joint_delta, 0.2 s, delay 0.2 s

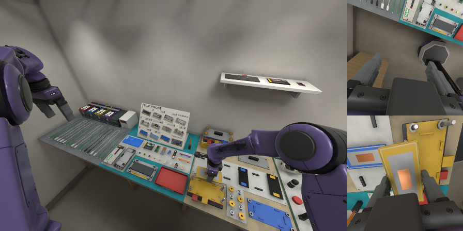R joints 122 -3 19 94 -18 -36 140, 498 -111 99, 1 0 -100, -100 6 -1, 66. L joints 154 6 -53 78 48 -98 -24, 416 569 468, 0 0 -100, 0 -100 0, 94. Torso joints 788. Base. Camera 135 19 764, 78 17 -60, 21 -98 0

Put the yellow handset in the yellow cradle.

R508497495515510507543492 L500500500501500501500500 B500500500
